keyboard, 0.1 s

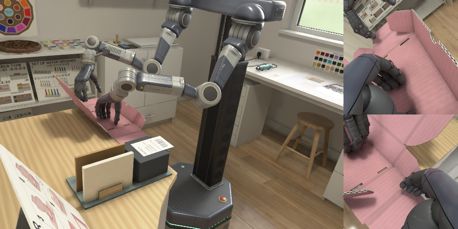R -313 527 1231, 33 94 -5, -44 11 -89, 90, tips 15 -5 125, 21 99 125, 4 100 125, -13 100 122, -28 99 105. L -193 551 1057, -3 100 -2, 66 0 -75, 47, tips 16 -15 124, 21 -76 125, 4 -77 125, -12 -79 122, -28 -80 109. Base. Camera 1389, 5 43 90, 99 -10 0

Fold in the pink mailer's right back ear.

R> a19 s13 i1 l1 L> x2
